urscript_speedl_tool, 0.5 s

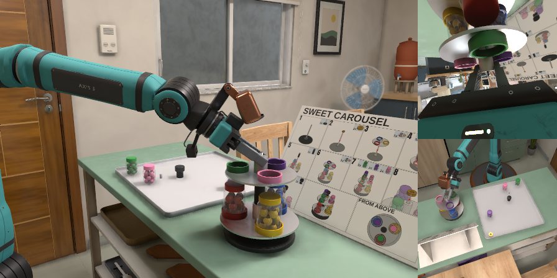R 113 213 718, 82 57 -6, 7 0 100, 29. Camera 400, 0 23 97, 100 0 0

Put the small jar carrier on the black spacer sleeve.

speedl(in_tool([0.007, 0.000, 0.005, 0.00, 0.00, 0.00]), a=5)
rq_move(255)
